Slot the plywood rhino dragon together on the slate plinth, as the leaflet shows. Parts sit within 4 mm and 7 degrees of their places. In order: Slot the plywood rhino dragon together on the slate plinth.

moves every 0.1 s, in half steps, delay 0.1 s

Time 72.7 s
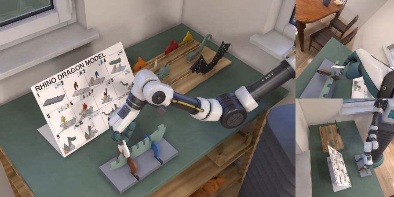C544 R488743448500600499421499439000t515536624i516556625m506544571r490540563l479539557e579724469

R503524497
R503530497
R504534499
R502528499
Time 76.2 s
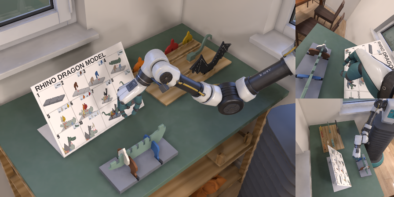C544 R493743485500600499407499463008t515531624i515563625m506544574r490540566l479539560e584733496

R512512571500516500500
R510510559502512499500
R509506542502510499500
R506504526
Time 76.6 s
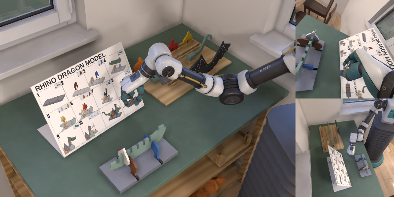C544 R494746497500600500404500471008t515531624i515563625m506544574r490540566l479539560e587733505

R505500512501504502500
hold
R502496499500500500500
hold
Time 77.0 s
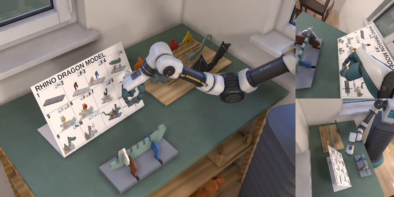C544 R495746500500600500403500474008t515531624i515563625m506544574r490540566l479539560e589734508

hold
B500500499
B501498492
B502496484
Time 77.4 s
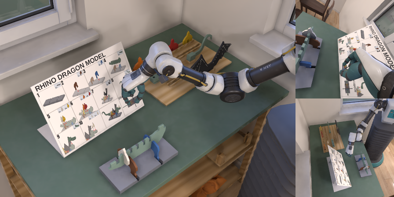C544 R495746501500600500403500474008t515531624i515563625m506544574r490540566l479539560e589733509

B503495482
B502497490
B501499496
B500500498
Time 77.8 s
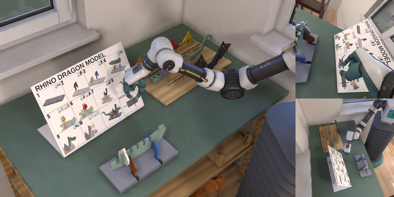C544 R496747508500600499402500478008t515531624i515563625m506544574r490540566l479539560e590733512

B500500496
B501499494
B501498493
R501498502 B501497491
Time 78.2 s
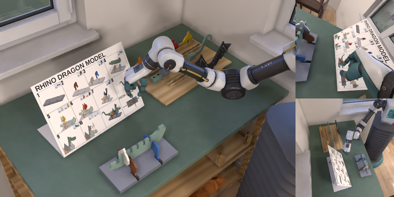C544 R497746510500600500402500479008t515531624i515563625m506544574r490540566l479539560e591733513

B502497489
B502497488
B502497487
B502497486
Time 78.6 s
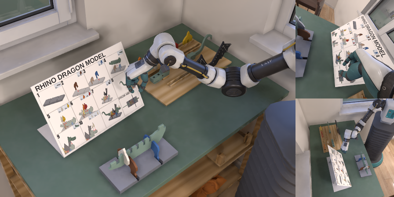C544 R498747517500600500401500483008t515531624i515563625m506544574r490540566l479539560e593733517

B502496485
B502496484
B503496483
B503496483
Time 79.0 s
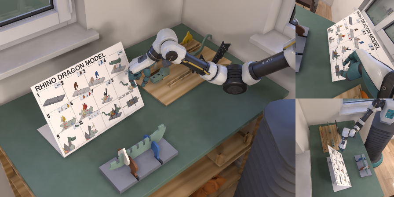C544 R500746525500600500401500487008t515531624i515563625m506544574r490540566l479539560e594733520

B503495483
B503495482
B502496482
B502496483
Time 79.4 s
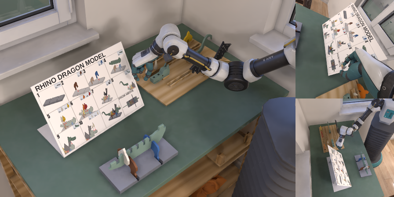C544 R503747535500600500400500492008t515531624i515563625m506544574r490540566l479539560e597733525

B502496484
B503496484
B503496484
B502496485
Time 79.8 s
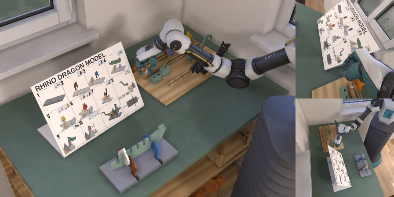C544 R507746545500600500400500498008t515531624i515563625m506544574r490540566l479539560e600733530

B502497486
B502497487
B502497488
B501497490
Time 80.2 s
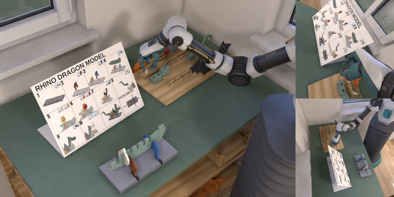C544 R510746552500600500400500502008t515531624i515563625m506544574r490540566l479539560e603733533

B501498491
B501498493
B501499494
B501499496
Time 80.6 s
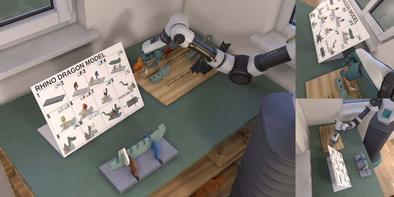C544 R512746556500600500400500504008t515531624i515563625m506544574r490540566l479539560e604733535

hold
B500500499
B500500499
B500499497
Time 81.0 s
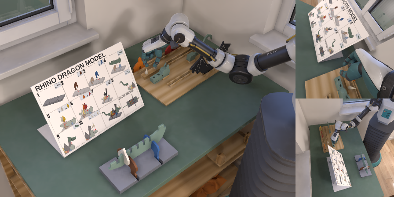C544 R512747556500600500400500505008t515531624i515563625m506544574r490540566l479539560e604733535

B501499495
B501499494
B501498493
B501498493
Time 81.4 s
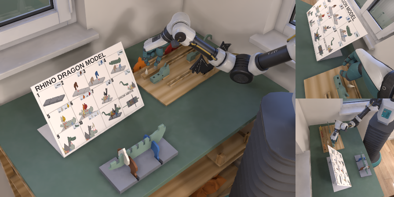C544 R513747559500600500400500506008t515531624i515563625m506544574r490540566l479539560e605733536

B501498492
B501498492
B501498492
B501498493
